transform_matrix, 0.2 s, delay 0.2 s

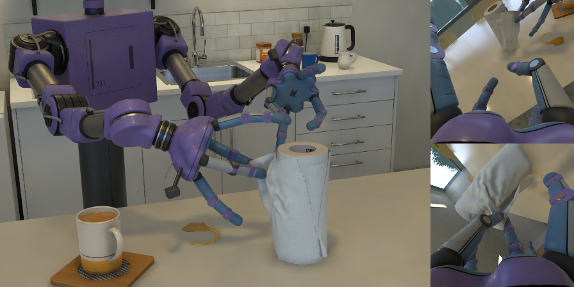R 954 -315 1187, 71 60 -37, -64 77 0, 0, tips 0 -8 181, 115 0 177, 0 9 183, -116 0 177. L 856 -45 1214, 65 -64 -41, -59 -76 26, 37, tips 0 29 179, 146 0 157, 0 -28 179, -145 0 159. Camera 1782 -1286 1633, -67 69 -29, 72 69 -2
right matrix: -0.285 -0.643 0.711 0.954 -0.238 0.766 0.598 -0.315 -0.929 0.001 -0.371 1.187; gripper: 0.000; thumb: 0.000 -0.008 0.181; index: 0.115 0.000 0.177; middle: 0.000 0.009 0.183; ring: -0.116 0.000 0.177
left matrix: 0.482 -0.591 0.646 0.856 -0.072 -0.762 -0.644 -0.045 0.873 0.264 -0.410 1.214; gripper: 0.037; thumb: 0.000 0.029 0.179; index: 0.146 0.000 0.157; middle: 0.000 -0.028 0.179; ring: -0.145 0.000 0.159

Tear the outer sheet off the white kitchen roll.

right thumb: 0.000 0.027 0.156; middle: 0.000 -0.041 0.145
left matrix: 0.483 -0.591 0.646 0.856 -0.072 -0.762 -0.644 -0.045 0.873 0.264 -0.410 1.214; ring: -0.147 0.000 0.157
